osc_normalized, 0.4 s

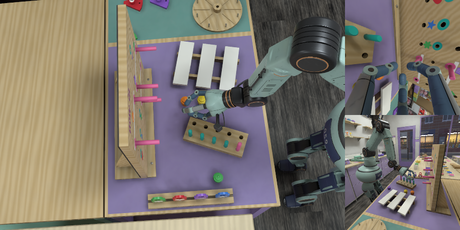R 562 -139 130, 84 -7 -53, 43 -51 75, 23, tips 0 -20 146, 17 10 146, -17 10 146. Base. Camera 573 342 1368, 3 -35 -94, -100 6 -6

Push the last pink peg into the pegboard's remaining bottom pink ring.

[-0.454, 0.388, 0.110, -0.005, 0.612, 0.021, 0.64, 0.000, -0.007, 0.006, 0.008, 0.000, 0.003, 0.000, 0.000, 0.000, 0.000, 0.000, 0.000]
